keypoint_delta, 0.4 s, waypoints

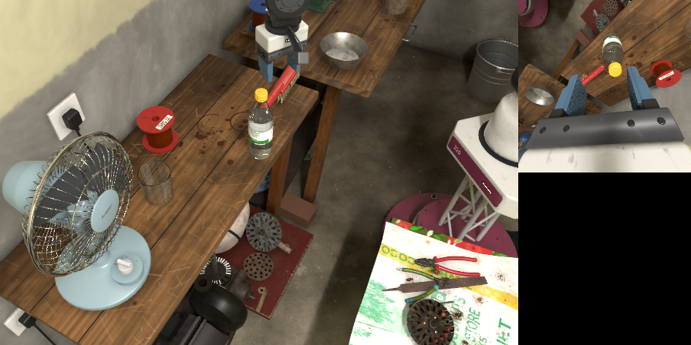R 51 612 791, 1 100 0, -86 0 -51, 60. Camera 928, 1 78 63, 100 -1 0

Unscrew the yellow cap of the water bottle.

R463530526506500437489499561
